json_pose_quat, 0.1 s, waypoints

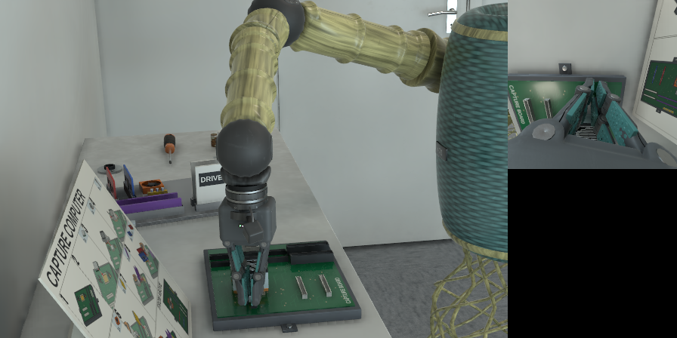R 650 399 58, -1 1 -100, 96 -29 -1, 7. Camera 766 1523 626, -11 -94 -31, -99 12 -3
{"arm": {"position": [0.650, 0.399, 0.058], "rotation": [0.004, -0.802, -0.597, 0.001], "gripper": 0.007}}

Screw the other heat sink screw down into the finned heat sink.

{"arm": {"position": [0.656, 0.397, 0.056], "rotation": [0.000, -0.921, -0.390, -0.002], "gripper": 0.000}}
